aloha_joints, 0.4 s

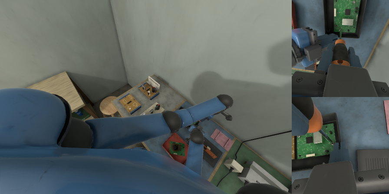R joints 3 -21 115 -17 -55 25, 444 -290 845, 62 -27 -74, -40 -92 0, 2. L joints -52 56 40 0 -95 110, 476 -284 966, 0 0 -100, 85 -52 -1, 33. Torso joints 708. Base. Camera 97 22 1622, 54 17 -83, 30 -95 0
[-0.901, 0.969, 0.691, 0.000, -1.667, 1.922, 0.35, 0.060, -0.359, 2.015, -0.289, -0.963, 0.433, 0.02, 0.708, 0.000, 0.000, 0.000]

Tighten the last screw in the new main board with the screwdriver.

[-0.901, 0.943, 0.734, 0.000, -1.675, 1.007, 0.24, 0.060, -0.359, 2.016, -0.287, -0.964, 0.431, 0.00, 0.708, 0.000, 0.000, 0.000]
